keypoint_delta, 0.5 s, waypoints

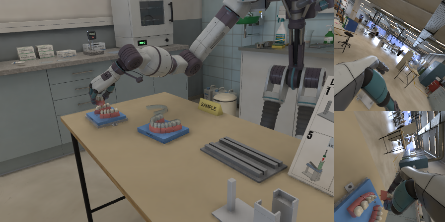R -331 338 1142, -42 78 47, -75 0 -66, 11, tips 21 34 153, 24 76 155, 9 55 79. L 323 -15 636, -90 40 18, 22 5 98, 119, tips 21 13 152, 30 -130 154, 6 -130 154. Camera 449, -2 34 94, 100 6 0

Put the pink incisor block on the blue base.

R471519509509498506522498524t501507498i501492498m500500500 L500500500500499500500499500
